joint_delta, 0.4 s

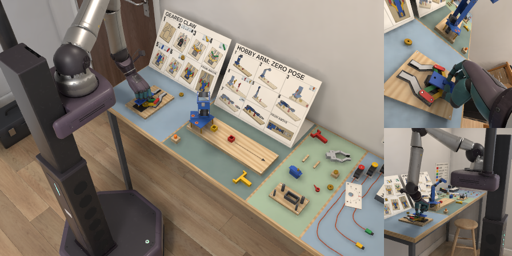R joints -28 69 3 104 125 -43 -6, 389 75 47, 0 0 -100, -3 -100 0, 2, tips 18 33 106, 20 56 108, 6 45 63, -10 43 56, -22 42 51. Torso joints 862. Base. Camera -442 -1038 1248, 50 49 -72, 68 -74 -3

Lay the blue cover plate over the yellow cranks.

R501511498492497503502498t500502498i501492495m500500500r500500500l501500500
